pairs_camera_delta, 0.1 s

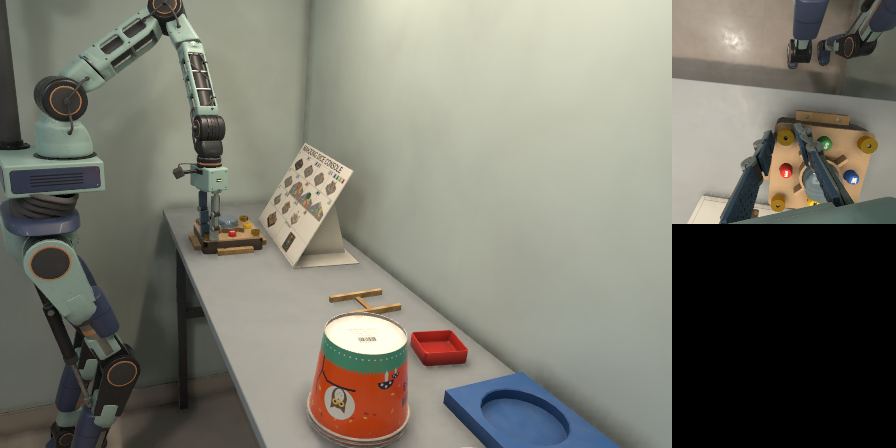R -349 19 1422, -7 95 29, -71 -26 65, 36. Base. Camera 543, 7 -95 -31

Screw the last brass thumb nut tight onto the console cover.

rotation rx=+1.4 ry=-18.7 rz=-5.5 | base forward=+0 left=+0 turn_left=+0.0
